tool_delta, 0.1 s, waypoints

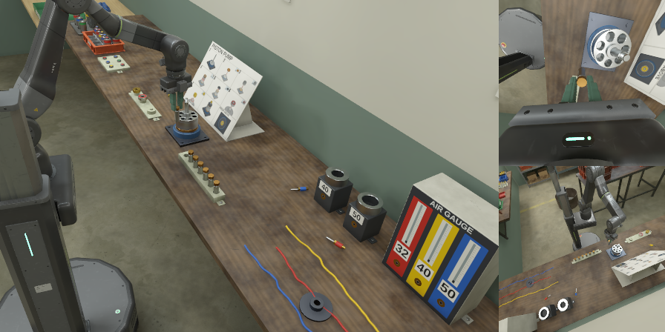R -214 738 1376, 0 100 0, 70 0 72, 19. Base. Camera 911, 5 58 81, 100 -8 0

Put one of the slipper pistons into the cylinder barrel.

R529512488500500500481 B500500500
